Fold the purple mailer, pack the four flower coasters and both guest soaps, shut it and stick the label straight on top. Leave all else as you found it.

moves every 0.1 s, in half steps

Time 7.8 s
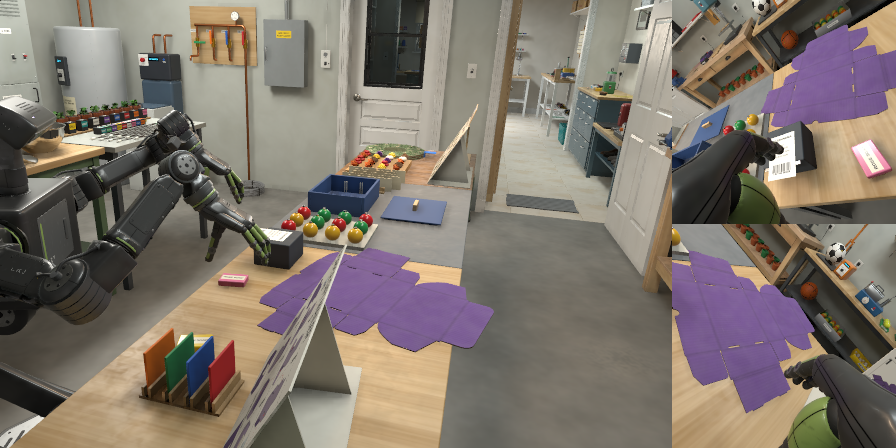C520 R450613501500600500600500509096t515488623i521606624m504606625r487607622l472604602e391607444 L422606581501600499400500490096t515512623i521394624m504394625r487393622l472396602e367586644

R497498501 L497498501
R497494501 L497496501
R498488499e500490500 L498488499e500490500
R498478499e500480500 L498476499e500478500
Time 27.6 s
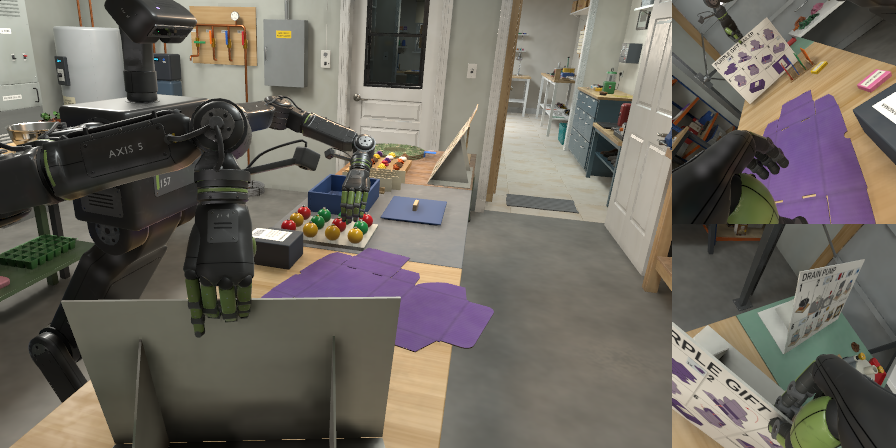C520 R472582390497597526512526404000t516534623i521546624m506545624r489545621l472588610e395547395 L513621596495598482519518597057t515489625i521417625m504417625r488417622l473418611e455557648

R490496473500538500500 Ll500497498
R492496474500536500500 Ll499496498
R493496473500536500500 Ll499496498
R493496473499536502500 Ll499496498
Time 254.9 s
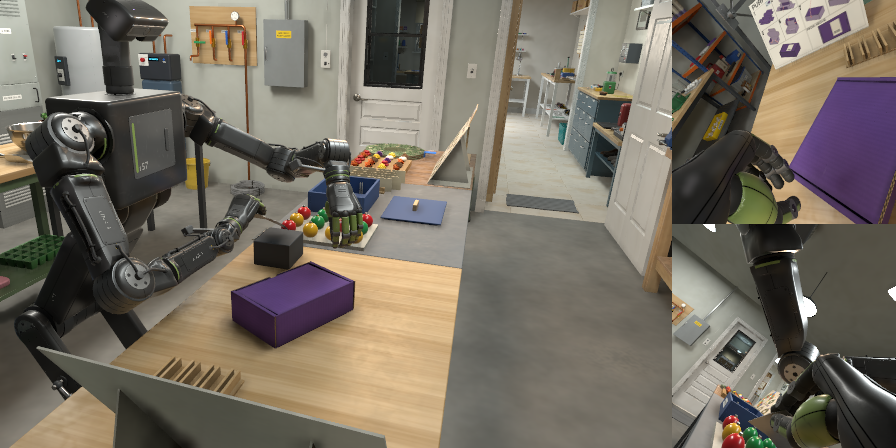C520 R444618591526545585513411543000t515539624i520549625m504551624r488550622l472549609e400617470 L503616536500600499475501597015t515469624i521438625m504438625r487437621l472435609e463591622

R526472422504516498500
R533486407504518498500
R533492403503518499500
R532494405503518499500t502518493i500492497m500498499
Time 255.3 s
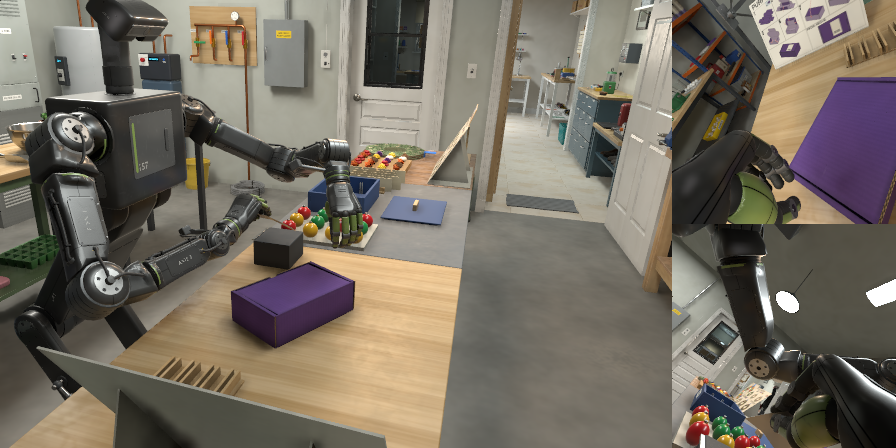C520 R451614572537543582518410540000t515539624i520549625m505551624r487550622l472549609e392614458 L503616536500600499475501597015t515469624i521438625m504438625r487437621l472435609e463591622

R534496406503520499500
R534496406502520497500
R534496406502520497500
R534496406503518499500
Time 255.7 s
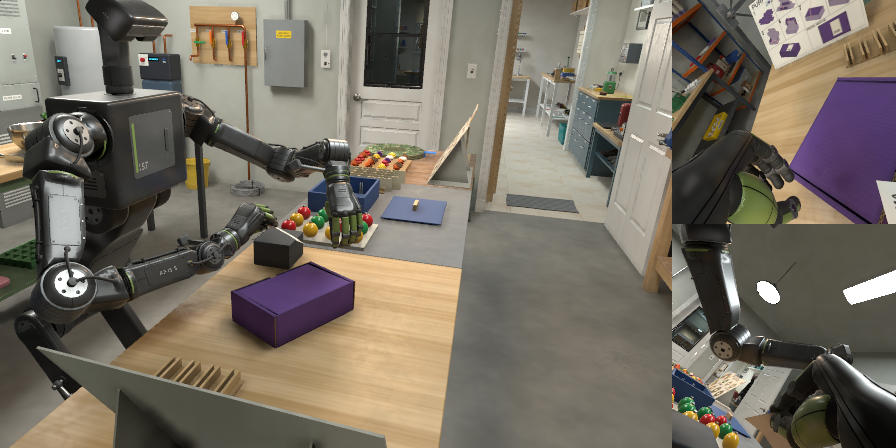C520 R459613551550541576522409535000t515539624i521549625m505551624r487550622l472549609e382610449 L503616536500600499475501597015t515469624i521438625m504438625r487437621l472435609e463591622

R534496406503518499500
R536494405501520498500
R535494407501520498500
R534494406504520498500
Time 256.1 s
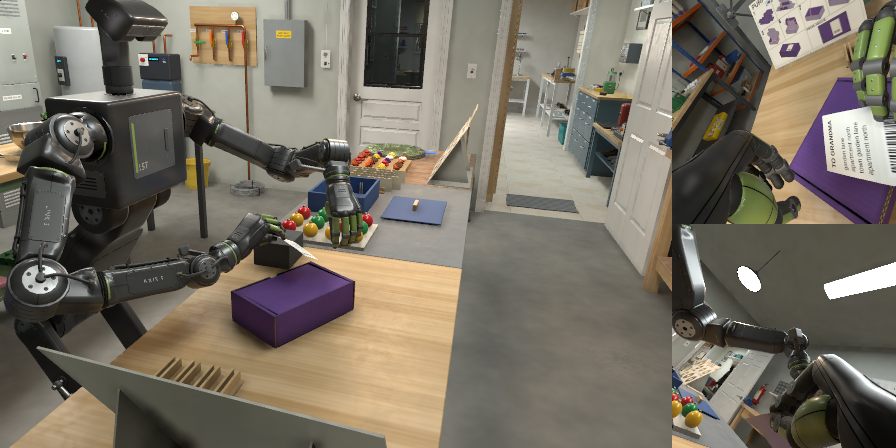C520 R467612530560540569526408530000t515539624i522549625m505551624r487550622l472549609e374605443 L503616535500600499475501597015t515469624i521438625m504438625r487437621l472435609e463591622

R531496414504518498500
R519498449501512498500
R506496483
R500498500
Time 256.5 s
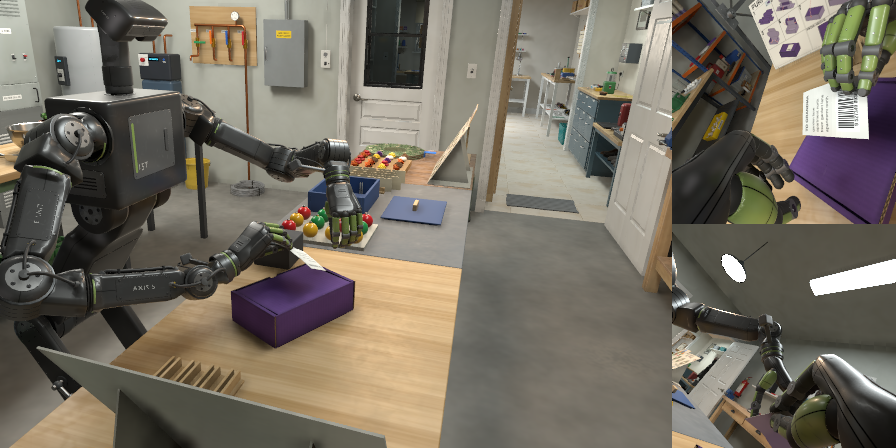C520 R472612517566538564527408527000t515539624i522549625m505551624r487550622l472549609e371603441 L503616535500600499475501597015t515469624i521438625m504438625r487437621l472435609e463591622

hold
hold
hold
R498498503
hold
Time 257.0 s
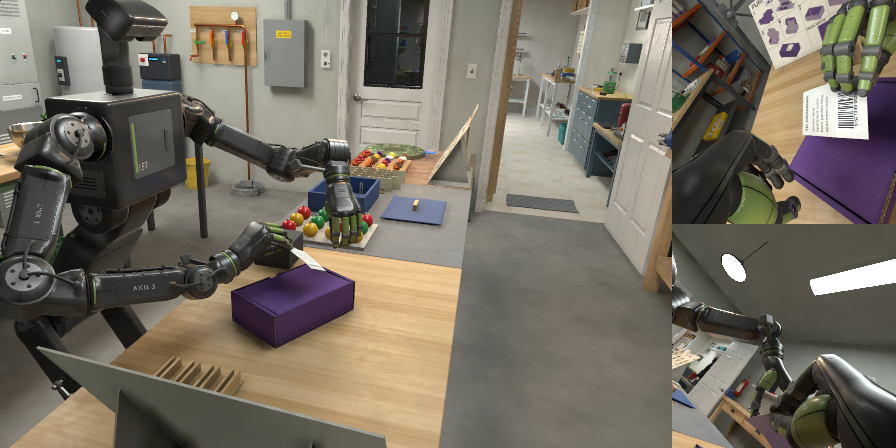C520 R472612517567538564527408527000t515539624i522549625m505551624r487550622l472549609e371604441 L503616535500600499475501597015t515469624i521438625m504438625r487437621l472435609e463591622

hold
hold
R491516499500498500500
R484534495
R485540493500498500500
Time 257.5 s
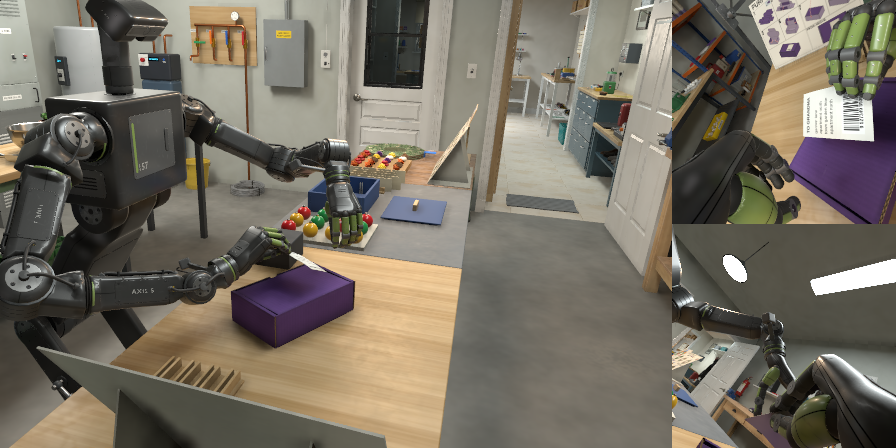C520 R470616517566538565527408527000t515539624i522549625m505551624r487550622l472549609e370604441 L503616535500600499475501597015t515469624i521438625m504438625r487437621l472435609e463591622

R488538497500496500500
R490534501
R492528505
R492524509
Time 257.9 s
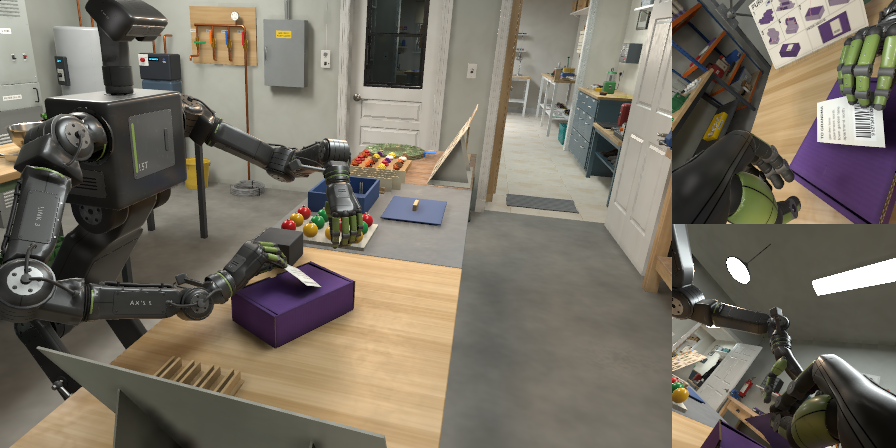C520 R469623516565538566527408527000t515539624i522549625m505551624r487550622l472549609e370606443 L503616535500600499475501597015t515469624i521438625m504438625r487437621l472435609e463591622

R490522513
R490522513i499493497r500499500
R491524511501500498500
R491524511
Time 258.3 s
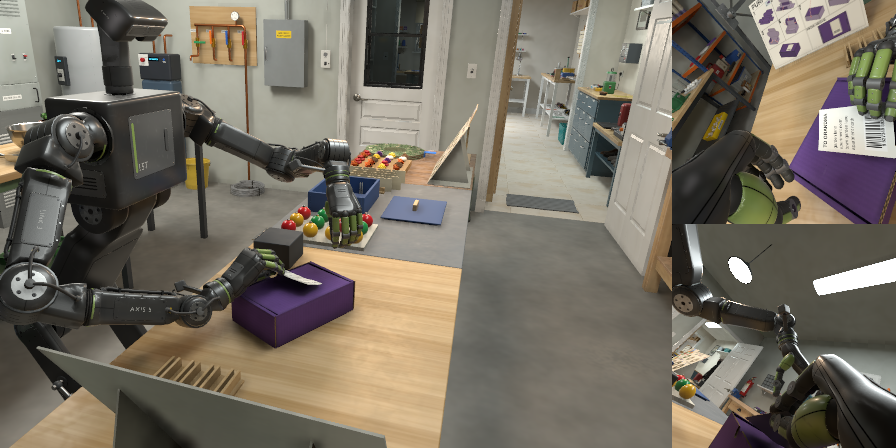C520 R467629519565538566526407527000t515539624i522549625m505551624r487551622l472549609e369609445 L503616535500600499475501597015t515469624i521438625m504438625r487437621l472435609e463591622

R491520511
R495510509
Rm500498499r501497499
hold
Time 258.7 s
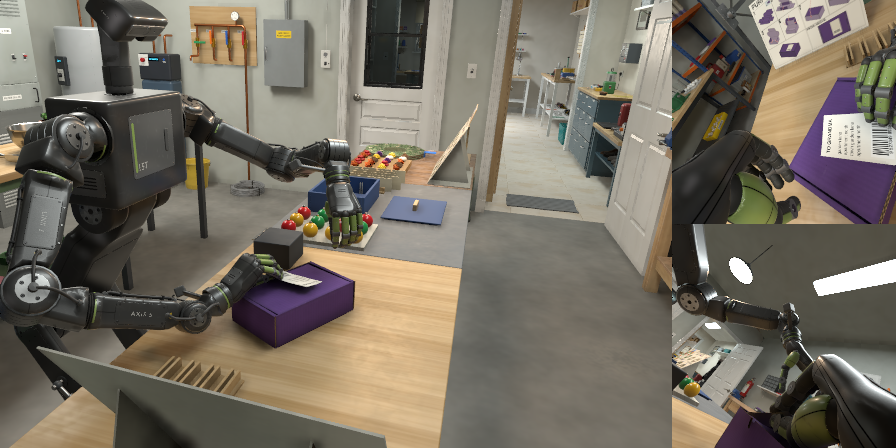C520 R466632520565537566526407527000t515539624i522549625m505551624r487551622l472549609e369610447 L503616535500600499475501597015t515469624i521438625m504438625r487437621l472435609e463591622

hold
hold
R498498499
hold
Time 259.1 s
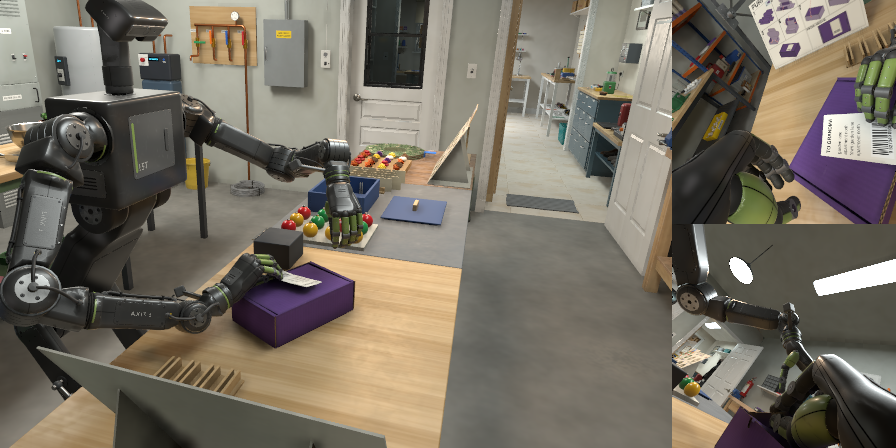C520 R466632520565537566526407527000t515539624i522549625m505551624r488550622l472549609e369610446 L503616535500600499475501597015t515469624i521438625m504438625r487437621l472435609e463591622

hold
hold
R499496502500508500500
R499496502500518500500
R496496502500520500500
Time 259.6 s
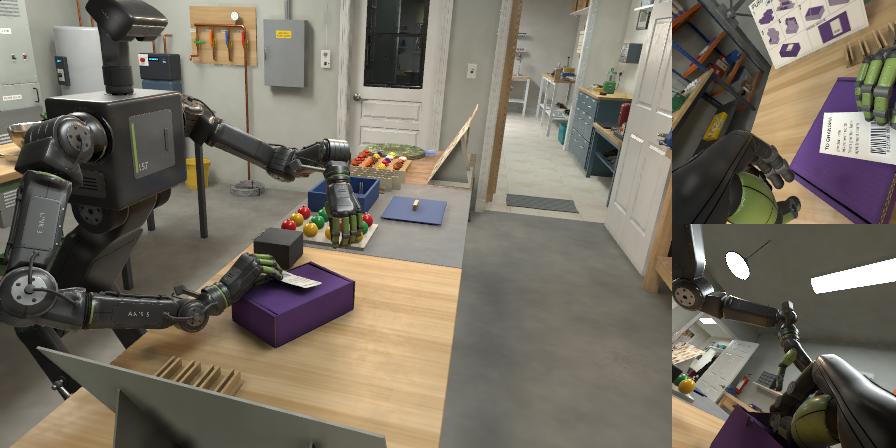C520 R466632520568537563527407526000t515539624i522549625m505551624r488550622l472549609e366612448 L503616535500600499475501597015t515469624i521438625m504438625r487437621l472435609e463591622

R497496501500520500500
R499496502501520498500
R500496504501520498500
R499496502500520500500
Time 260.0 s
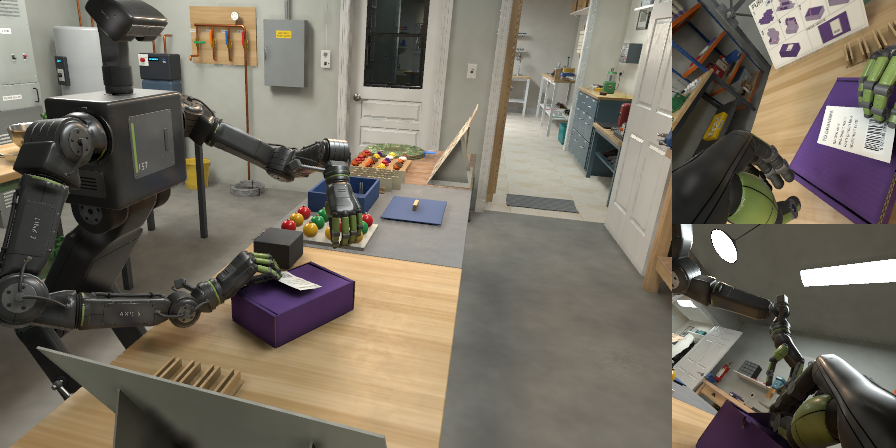C520 R466631519578537551531407520000t515539624i522549625m505551624r488550622l472549609e359618454 L503616535500600499475501597015t515469624i521438625m504438625r487437621l472435609e463591622

R499496502500518500500
R499496502500512500500
hold
hold
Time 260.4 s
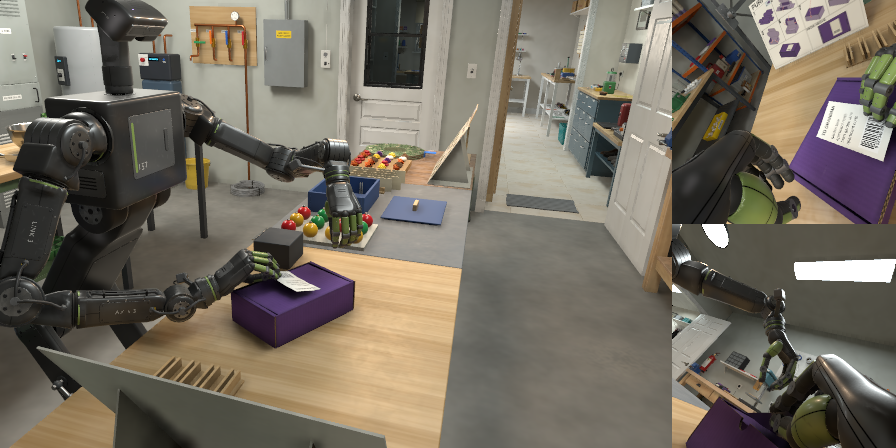C520 R467631519582537544533407517000t515539624i522549625m505551624r488550622l472549609e354621460 L503616536500600499475501597015t515469624i521438625m504438625r487437621l472435609e463591622

hold
Rt503528487i498488495m500495497r500497498 L475506468
Rt505538478i497482491m500492495r501495498 L449514437500498500500
Rt506539477 L438516421
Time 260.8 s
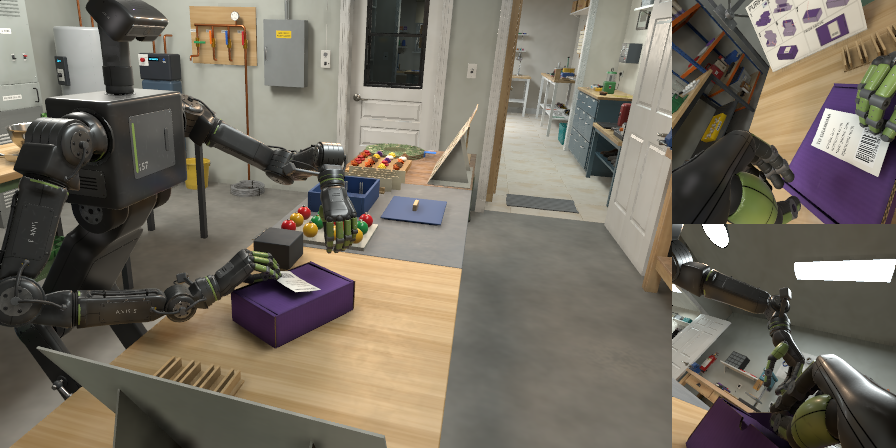C520 R467631519582537544533407517000t515540624i521550625m504550623r487550622l472549609e354621460 L498618529500600499475501597015t515469624i521438625m504438625r487437621l472435609e463593618

Ri498479490m500492496 L440516422501498498500
Rt505537478i497477488m501491495 L443516428
Rt503529486i497482492m501493497r500498499 L449518437498498499500
Rt501510497i500494498m501498499r500499500 L464524455
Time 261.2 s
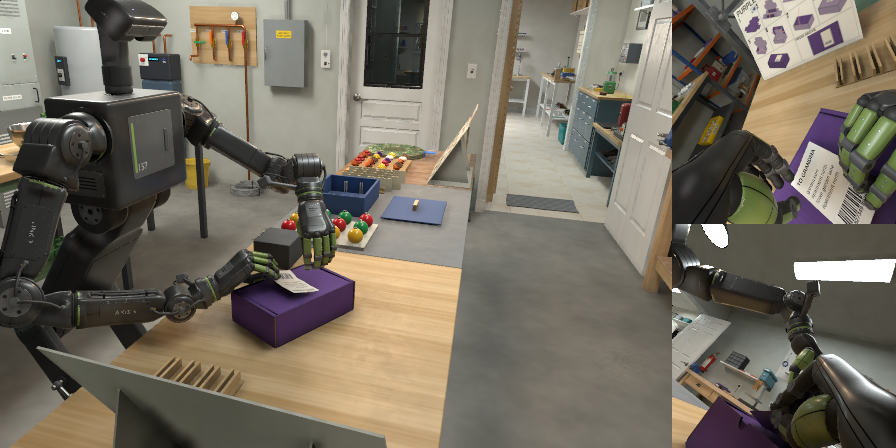C520 R467631519582537544533407517000t516542623i521551626m504550623r488548622l472549609e354621460 L487622513500600499473501596015t515469624i521438625m504438625r487437621l472435609e461597607

Rt500499500i501501500m499501500r500502500l500501500 L479530476
Rt500497500i500505501m499503500r500504500l500503500 L492534493
Rt500500499i500499500m500500499r500501500l500501500 L496536500
Rt500499500i500501500m500502500r500502500l500502500 L498536503
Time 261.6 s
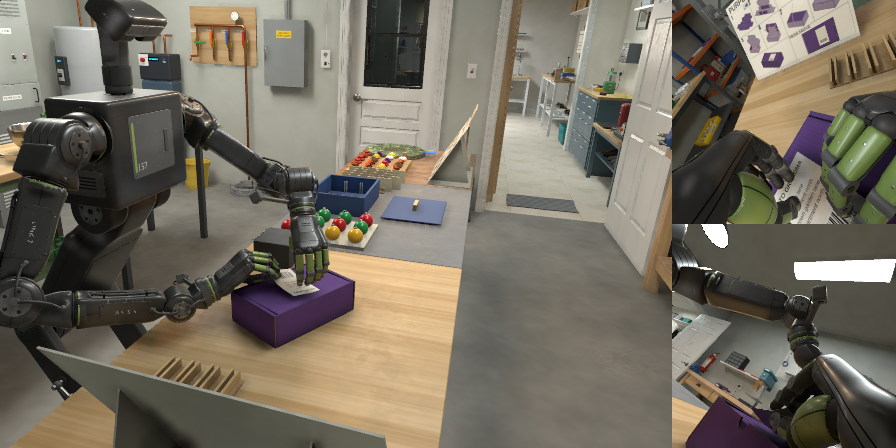C520 R467631519582537544533407517000t516540624i522554627m504552623r488551622l472551609e354621460 L484630509500600499473501596015t515469624i521438625m504438625r487437621l472435609e459600605

Rt499491500i500510499m500508500r501508499l500510500 L499530502
Rt499489500m500509501r500509500l500515500 L499518502
Rt500490500i499509499m500508502r500509500l500511500 Li500499501
R497498501t500497501i499503500r499506501l500506500 Li500498501
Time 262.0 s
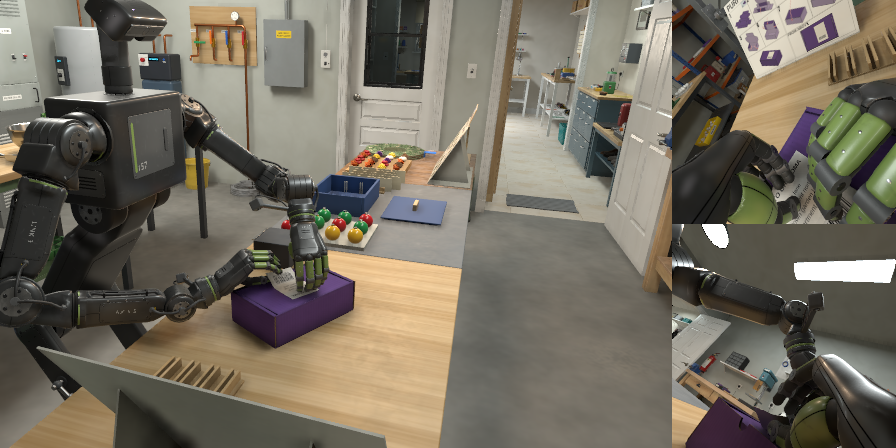C520 R467631519582537544533407517015t515531624i522562626m504559624r488558621l472562609e355621460 L484633509501600498473502596014t515469624i521440624m504439625r487437621l472435609e458602605

Ri499500500 Lt500498499i500499500m500500501
Rm500501500 L499510506t500493499i500501500m500501500
Rt500502500i500499500r500501500 Lt501490497i500503499m500502499
Lt501487496i500505498m500503499
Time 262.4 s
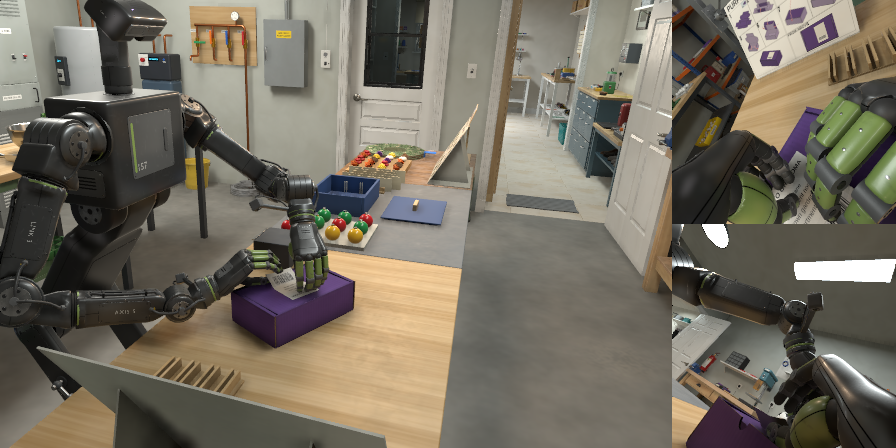C520 R466631519582537544533407517018t515529625i521563626m504562625r487563622l472565609e354621459 L484633509501600498473502596008t516464623i521440625m504440624r487437621l472435609e458602605

R496498507 Lt500493498i500504499m500502500
R490496513 Lt499509503i500496501m500497501
R486496515 Li500493503m500495502
R487498513 Li500492503
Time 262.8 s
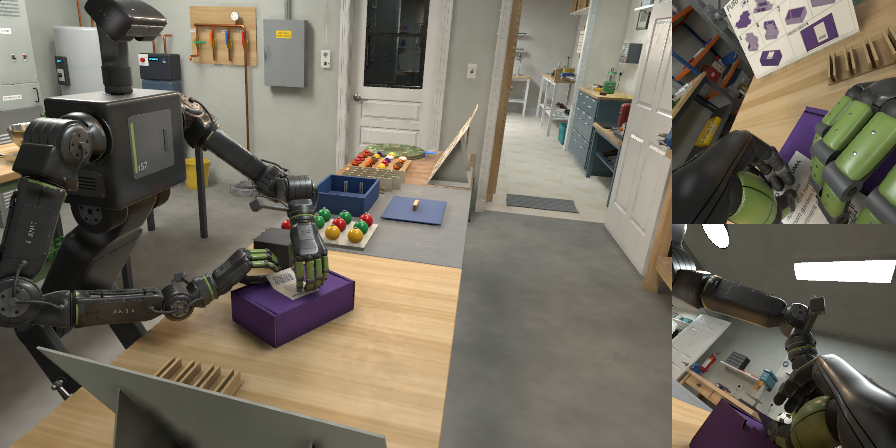C520 R465631521582537544533407517017t515531625i521563626m504562625r488563622l472565609e353622460 L484633509501600498473502596005t516462623i521442624m504440624r487437621l472435609e458602605

R488498512 Lt499508502i500492502m500495502
R488498512 Lt499507501i500492502m500496502
R488498512 Lt499507501i500491502
R490498513
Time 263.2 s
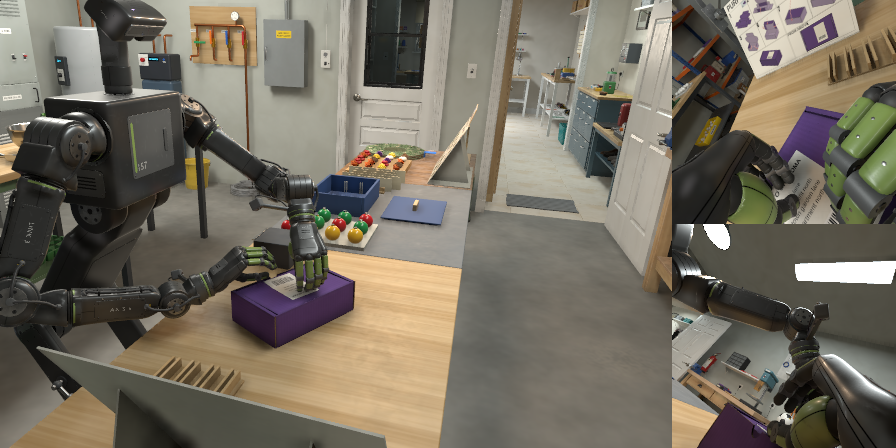C520 R462631523582537544533407517017t515531625i521563626m504562625r488563622l472565609e351622462 L484633509501600498473502596012t515467624i521440625m504439625r487437621l472435609e458602605

Lt499506501i500492502m500496502
Li500492502
Lt500504501i501492502
Lm500496502
Lt500503502i501491503
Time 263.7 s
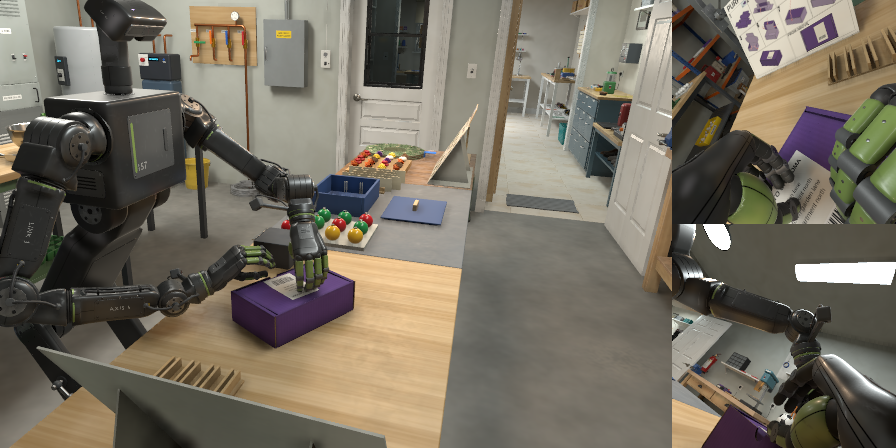C520 R462630524582537544533407517017t515531625i521563626m504562625r488563622l472565609e350622462 L484633509501600498473502596016t515470624i521439625m504438625r487437621l472435609e458602605

hold
Lt500502501i500492502
R500500500 L499512502
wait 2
Lt500501500
hold
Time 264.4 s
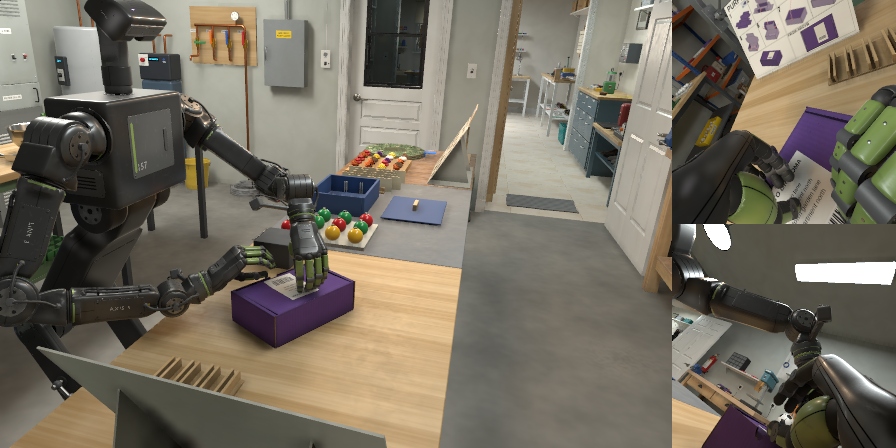C520 R462631524582537544533407517017t515531625i521563626m504562625r488563622l472565609e350622462 L484633509501600498473502596017t515470625i521438626m504437626r487437621l472435609e458602605

L500498500500500500500m499498501
hold
L500500500t500499500
Li500498500m500501500
Li500499500
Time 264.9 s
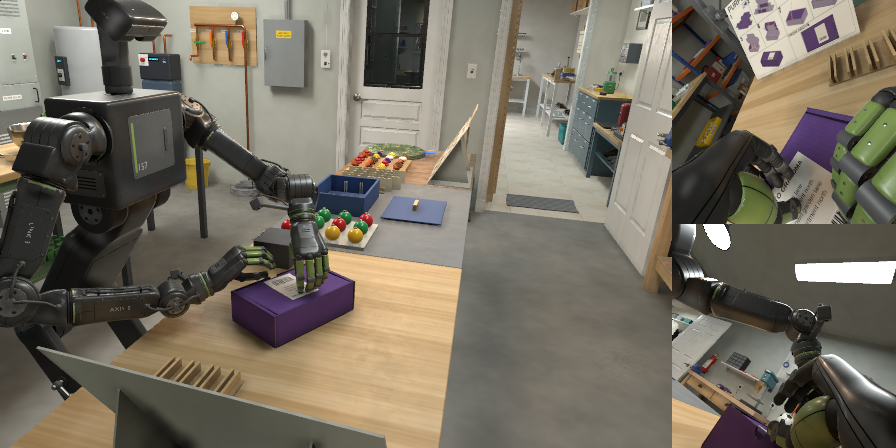C520 R462631524582537544533407517017t515531625i521563626m504562625r488563622l472565609e350622462 L484632509501600498473502596020t515470625i521433627m503436626r487437621l472435609e458602605

L498504503t500499499i500500499m501502499
R497500501 L499514506504500500500i500501499
R497502501 L499520509506500501500i500502499
L498520511i500503500m500501500
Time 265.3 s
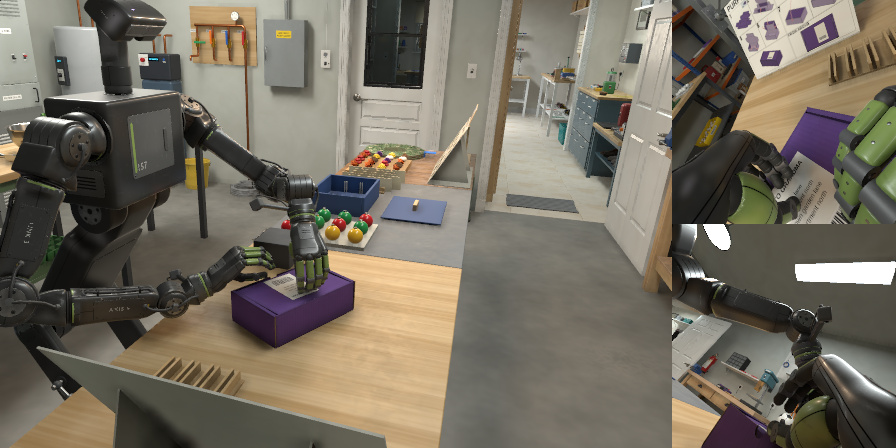C520 R461631524582537544533407517017t515531625i521563626m504562625r488563622l472565609e350622462 L484633509501600498473502596018t515469624i521433625m504438625r487437621l472435609e458602605

L498520511i500504500
hold
Li500505500
Li500506500
hold
Li500506499
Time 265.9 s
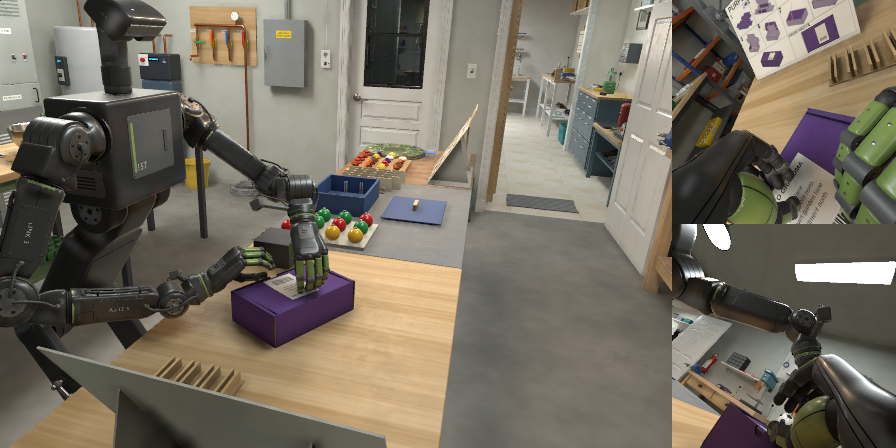C520 R462631524582537544533407517017t515531625i521563626m504562625r488563622l472565609e350622462 L484633509501600497473503596016t515469624i521437626m504438625r487437621l472435609e458602605

R501498503 Lm500499500
hold
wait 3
R484490507497500501500
R467480508498498503500t500497500i500503500m500503501r500503500l500503500 L498518511
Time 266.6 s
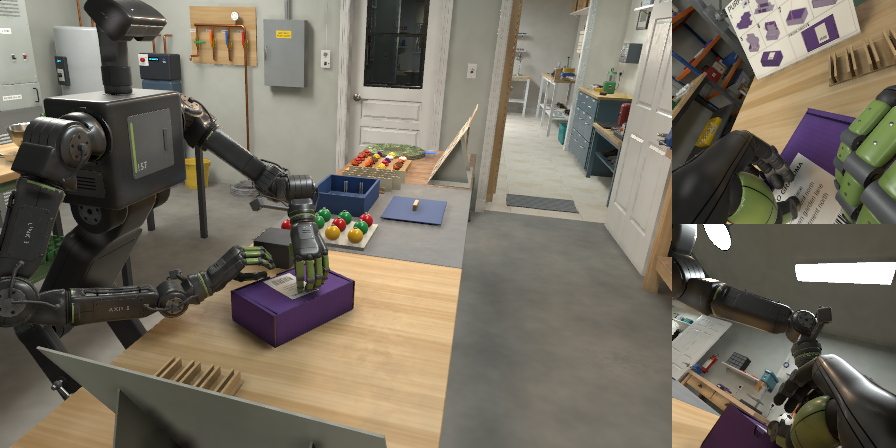C520 R460630524582537544533407518017t515531625i521563626m504562625r488563622l472565609e349622462 L484633509501600498473503596015t515469624i521438625m504438625r487437621l472435609e458602605

R466466491497498512500 L497500512i499503499
R475450468495498523500t500495500i500505500m500505500r500505500l500505500 L493482515
R481438454494496534500t500496500i500504500m500504500r500504500l500504500 L480478525i499502499
R484430446494498541500 L463482538i500498501
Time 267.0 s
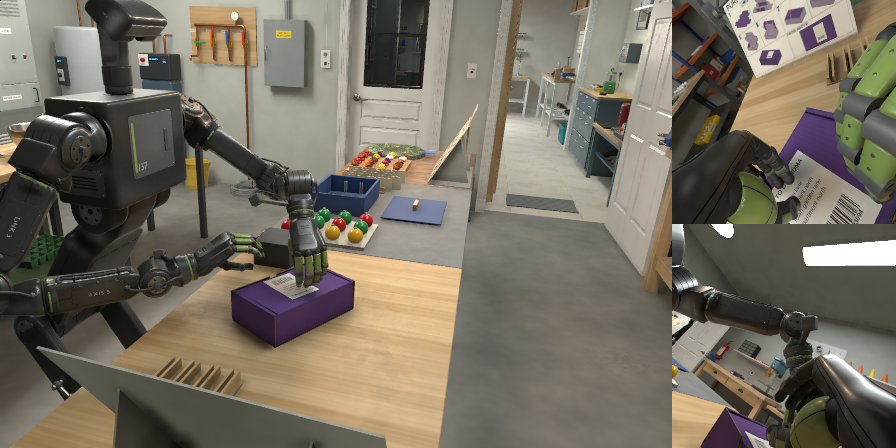C520 R455621518573551544547414521026t515526625i521567626m504567625r488568622l472570609e342615455 L482630512500600500473500596014t515469624i520441624m504438625r487437621l472435609e458601607

R491428438493504547500 L450492547i501497501
R501428433493508554500 L450494547
R509426424493512559500 L465506535
R513426417493518561500 L480518521
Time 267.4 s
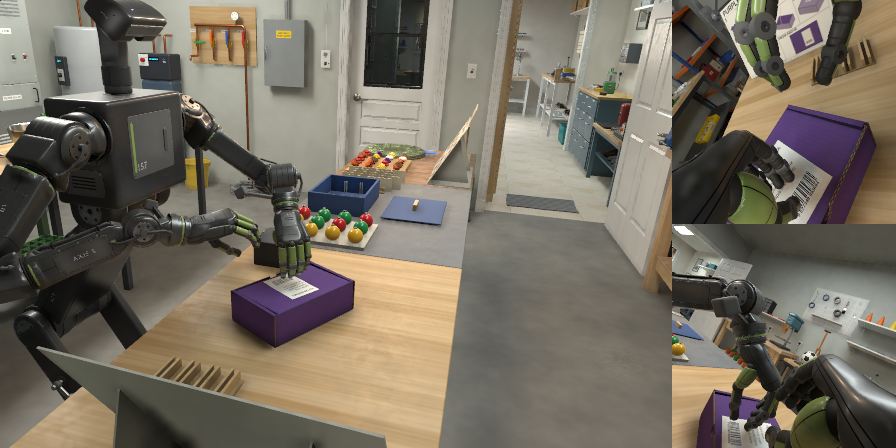C520 R453607503550578538577440521028t515525625i521569626m504568626r488569622l472571609e348603442 L473630521501600500473500596015t515469624i521438625m504438625r487437621l472435609e456604616

R513432409495526558500 L492526509
R512438402495534551500 L497528505
R510446399497542543500 L498518503
R510452394498548538500 Li500498501
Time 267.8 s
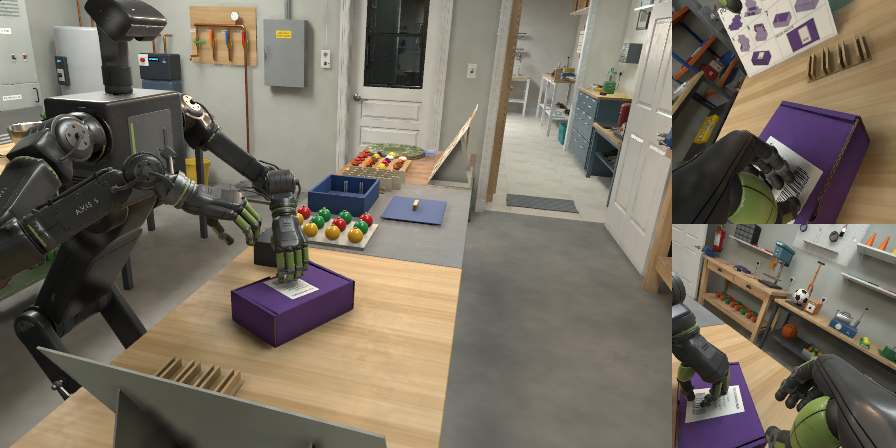C520 R455594481524593528597475500028t515525625i521569626m504568626r488569622l472571609e361588431 L472634521501600499473501596014t515469624i521440625m504439625r487437621l472435609e454606618

R512456391497552536500 Lt500500501i500497501
R513456389496554533500 L497510505
R510460394498552531500 L499484506i500496501
R510464399497552528500 L499454509t500502500i500494501m500497501r500498500l500498500
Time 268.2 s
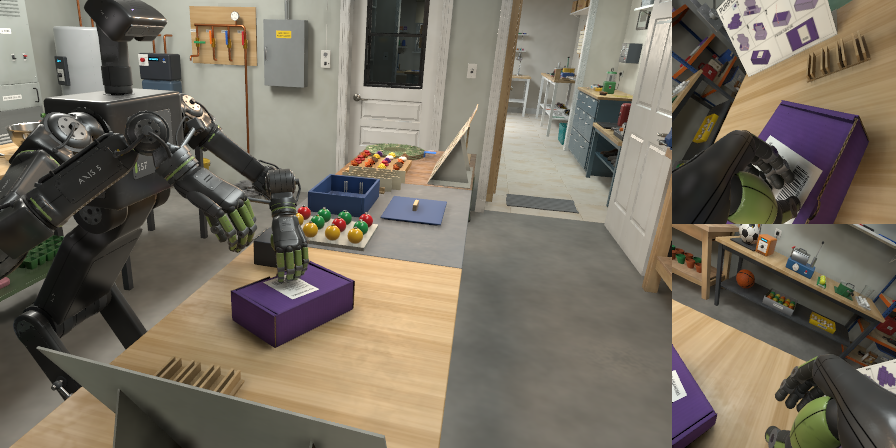C520 R457585460512597522594496466028t515525625i521569626m504568626r488569622l472571609e371579428 L472633521500600500473500596014t515468625i521439625m504438625r487437621l472435609e455605617

R508468402499554525500 L503434525500498500500i500497500
R505474403500558523500e539466498 L506438548500494500500t500505500i500496500m500495500r500495500l500495500
R502482403502562520500e525452494 L512448573500488500500t500504500i500498500
R501486402501566517500e516448493 L514456593500486500500t500505500i500496500m500495500r500495500l500495500
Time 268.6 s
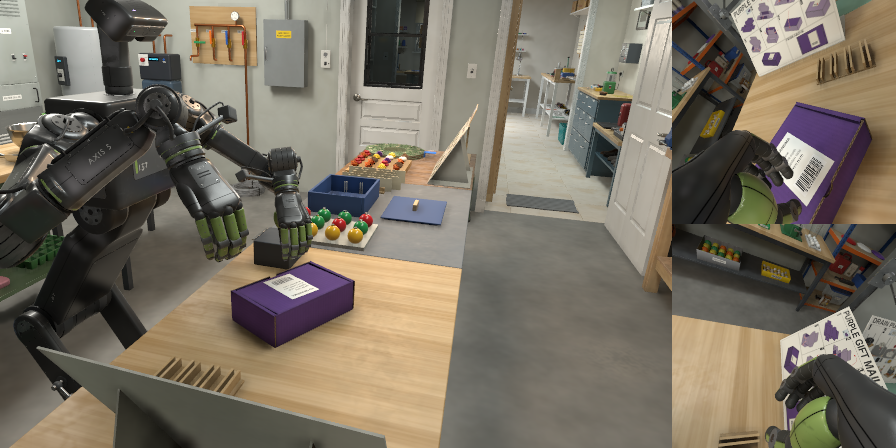C520 R458579437502598521571514431028t515525625i521569626m504568626r488569622l472571609e378571427 L474621528500600500470500595022t515471625i521434626m504434626r487434621l472432609e457600624

R500488404501568514500e516450496 L518458602500486500500t500505500i500497500m500496500r500496500l500496500
R500490407502566513500e525460501 L518458602502486501500t500505500i500496500m500496500r500496500l500496500
R499494408502564513500e532466505 L518458602502486501500t500505500i500495500m500496500r500495500l500495500
R499494408502564513500e541462509 L518458602502486501500t500504500m500496500
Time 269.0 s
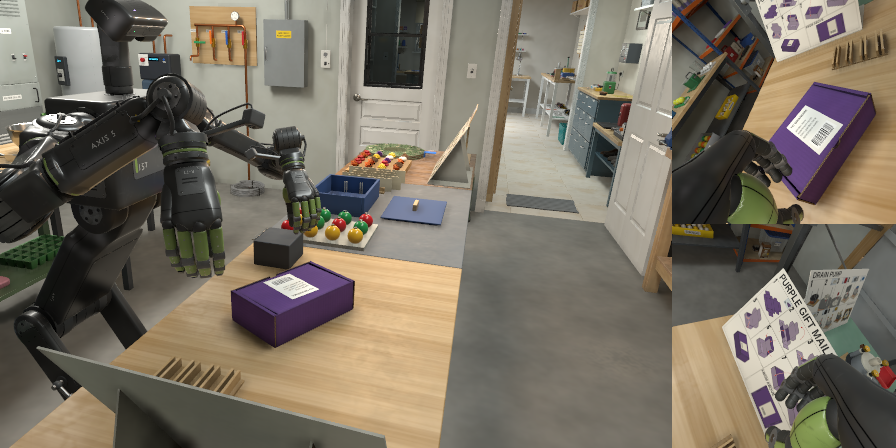C520 R458577417503597524528522406028t515525625i521569626m504568626r488569622l472571609e383561427 L478613550500600500460500591033t515477625i521429626m504429626r487429621l472427609e454594643

R501492409502564513500 L519460600500486500500t500506500i500494500m500495500r500494500l500495500
R501492417501560510500 L518460602500486500500m500496500
R501498449499538506500 L518460602502484501500t500506500i500494500m500494500r500494500l500494500
L518462595502486501500
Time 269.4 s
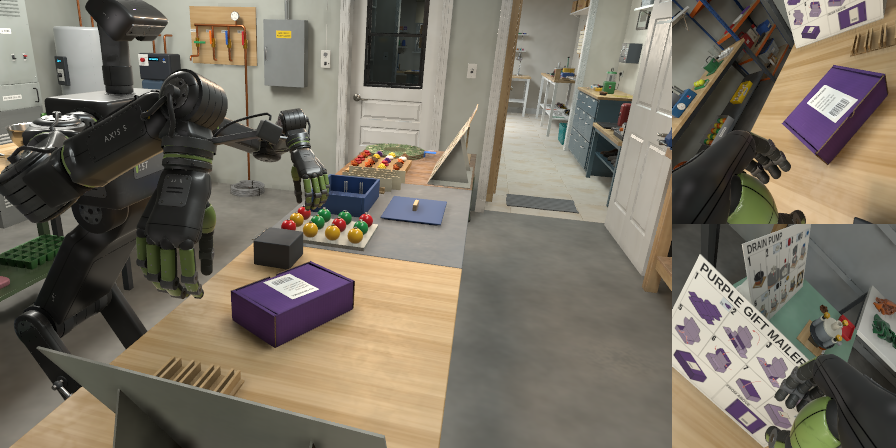C520 R458575397506597525481525405028t515525625i521569626m504568626r488569622l472571609e393555430 L483603574500600500448500586046t515484625i521422626m504423626r487422621l472420610e446585661

L509474559500492500500
R499500502 L501490522
hold
hold
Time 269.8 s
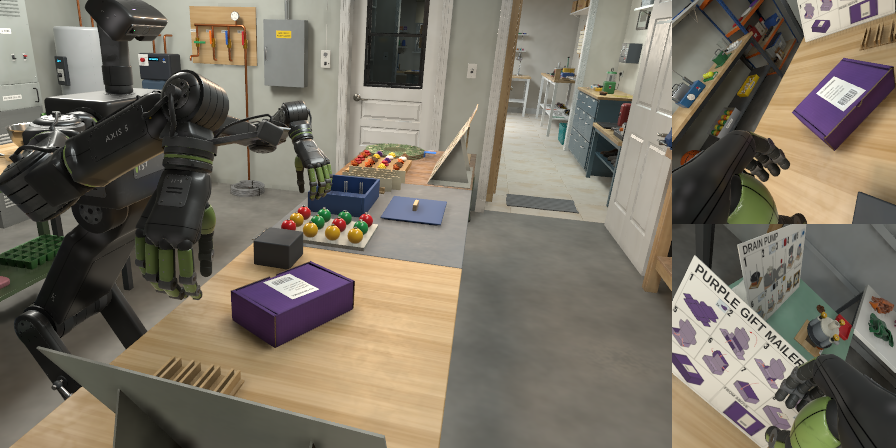C520 R458575397506597524480524405028t515525625i521569626m504568626r488569622l472571609e393555430 L484600582500600500445500584051t514486625i521420626m504420626r487419621l472417610e442581666

hold
hold
R495496504
hold
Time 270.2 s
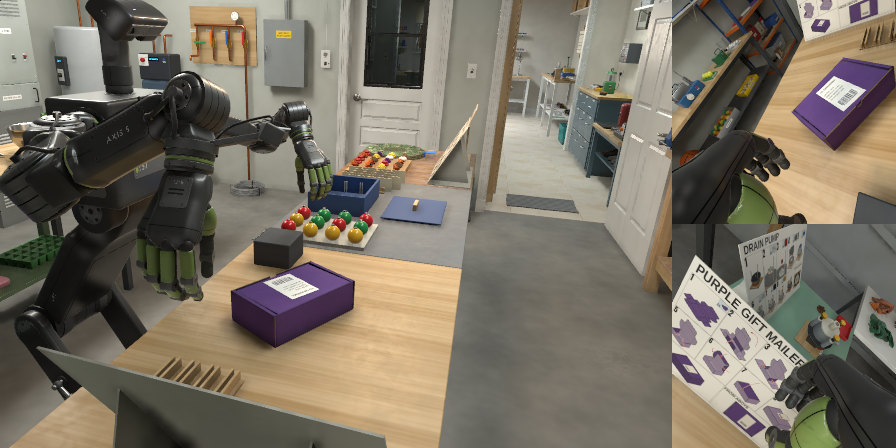C520 R458576397505597523480524405028t515525625i521569626m504568626r488569622l472571609e393555430 L484600582500600500445500584051t514486625i521420626m504420626r487419621l472417610e442581666

hold
hold
B501499500
B507494497
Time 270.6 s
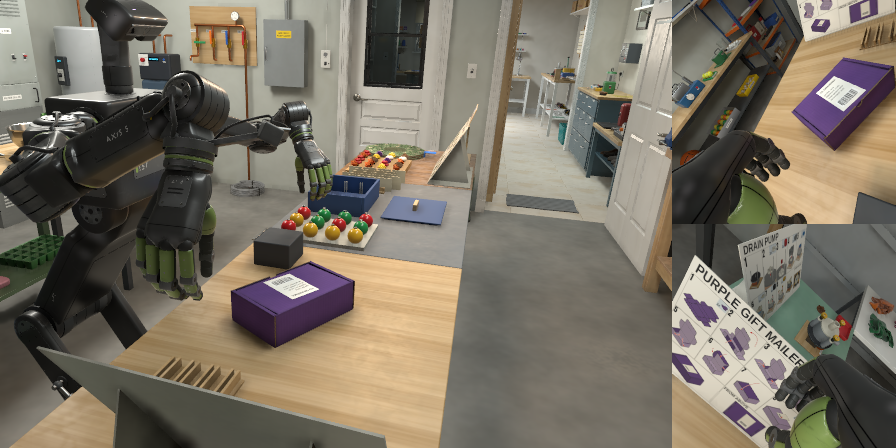C520 R458575397505597523480524405028t515525625i521569626m504568626r488569622l472571609e393555430 L484600582500600500445500584051t514486625i521420626m504420626r487419621l472417610e442581666

B518485493
R501502494 B529475488
B537467486
B540464484
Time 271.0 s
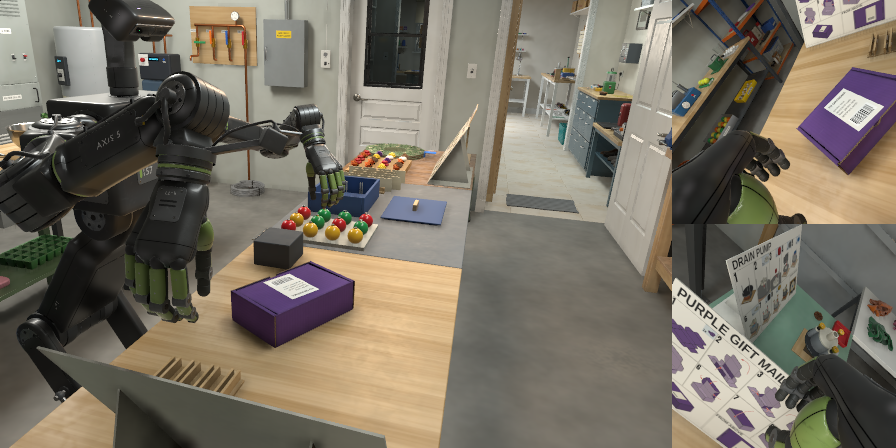C520 R461575379506597523477524406028t515525625i521569626m504568626r488569622l472571609e397555417 L494600563500600500448500586051t514486625i521420626m504420626r487419621l472417610e454581651

B538466485
B530473488
B519483492
B508493497
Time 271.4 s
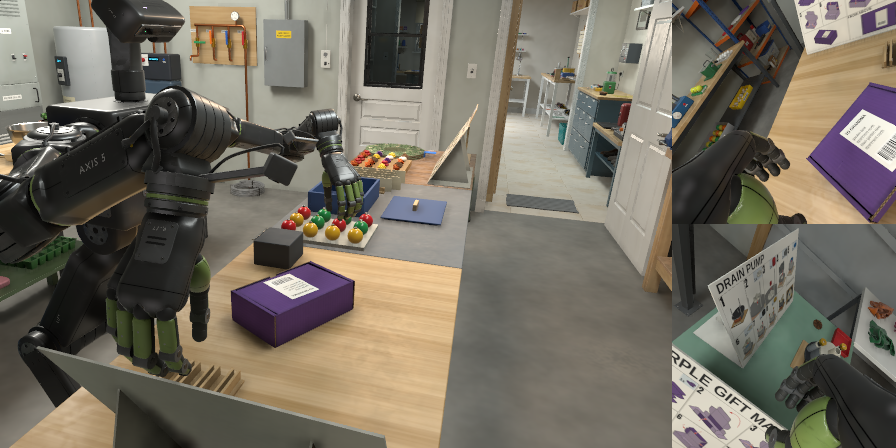C520 R464576361507597524474524407028t515525625i521569626m504568626r488569622l472571609e400555400 L503600544500600501451499587051t514486625i521420626m504420626r487419621l472417610e465580633

L493496515
hold
hold
hold
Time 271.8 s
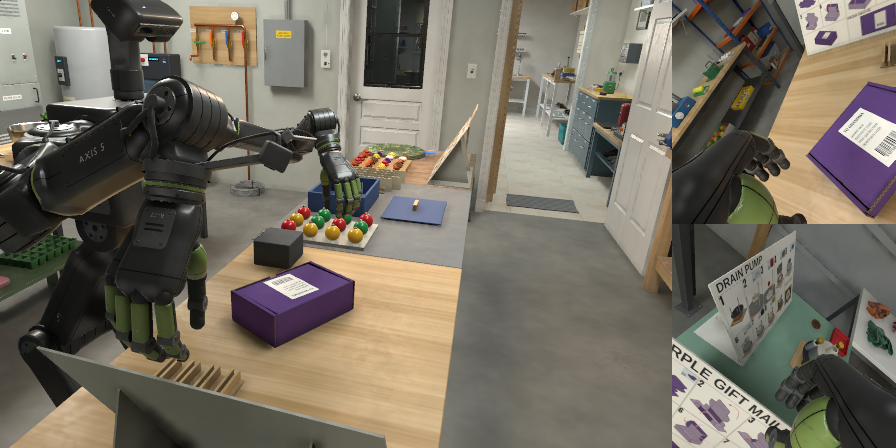C520 R463575364507597523474524406028t515525625i521569626m504568626r488569622l472571609e401555400 L502600546500600500451500587051t514486625i521420626m504420626r487419621l472417610e466580633

hold
hold
hold
hold
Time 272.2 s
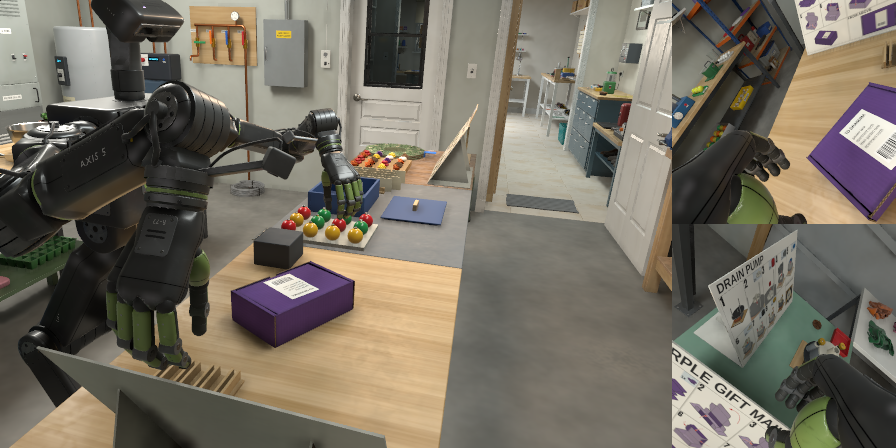C520 R464576363507597523474524407028t515525625i521569626m504568626r488569622l472571609e401555400 L503600545500600500451500587051t514486625i521420626m504420626r487419621l472417610e466581632

hold
R503522495505504499500
R508544486508508498500
R507550488510508499500
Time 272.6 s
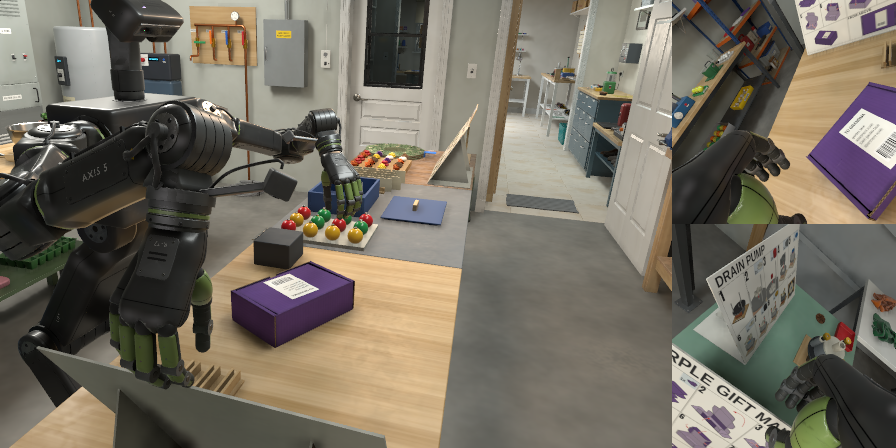C520 R465582361509596527471528409028t515525625i521569626m504568626r488569622l472571609e402557401 L503600545500600500451500587051t514486625i521420626m504420626r487419621l472417610e466581632

R505542496508506498500
R503536507507504497500
R502530515504500498500
R503528518503500499500
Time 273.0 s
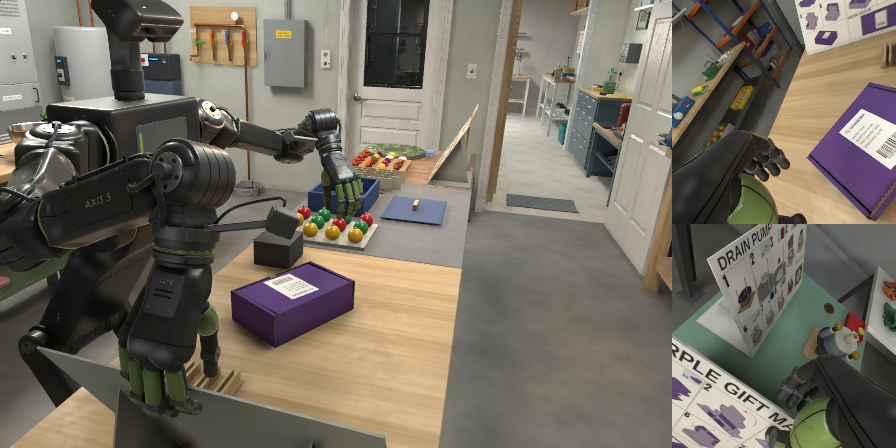C520 R466589362510595531470533410028t515525625i521569626m504568626r488569622l472571609e402561401 L502600545500600500451500587051t514486625i521420626m504420626r487419621l472417610e466581632

R503526518503500499500
R502516513
R500504504501500498500
hold
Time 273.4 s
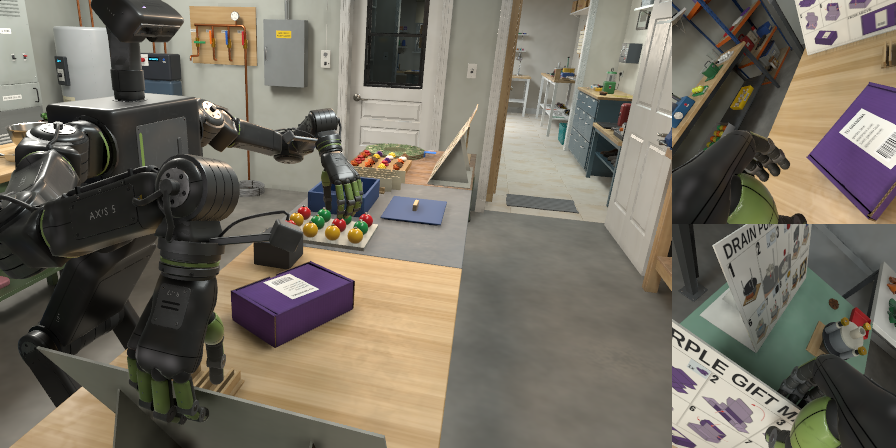C520 R467593365511594532470534411028t515525625i521569626m504568626r488569622l472571609e401563401 L503600545500600500451500587051t514486625i521420626m504420626r487419621l472417610e466581632

Rt500507500i500494500m500494500r500494500l500495500
hold
Ri500494500m500494500r500494500l500494500
Rt500505500i500494500m500494500r500494500l501494500
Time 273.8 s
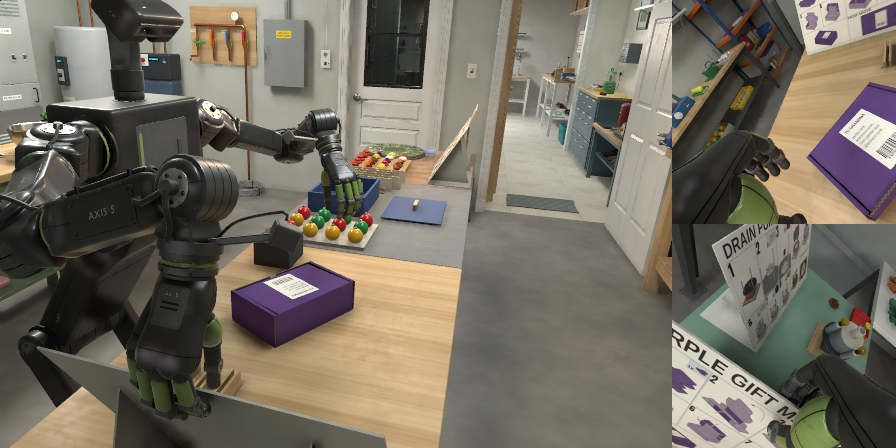C520 R467593365511594532470534411016t515532625i521563626m504562626r488563622l472565609e401563401 L502600545500600500451500587051t514486625i521420626m504420626r487419621l472417610e466581632

Rt500505500i500494500m500494500r500494500l500494500
Rt500505500i500493500m500494500r500494500l500494500
Rt500505500i500493500m500494500r500494500l500494500
Rt500505499i500493499m500499499r500494499l500494500
